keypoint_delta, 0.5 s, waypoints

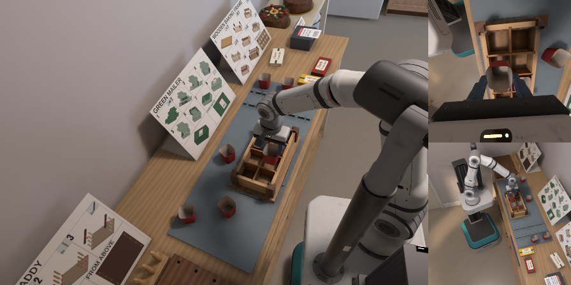R 76 866 613, 1 100 1, -89 0 45, 55. Base. Camera 1033, -12 79 61, 99 15 0

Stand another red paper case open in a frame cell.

R501540501496500503502500495 B500500500
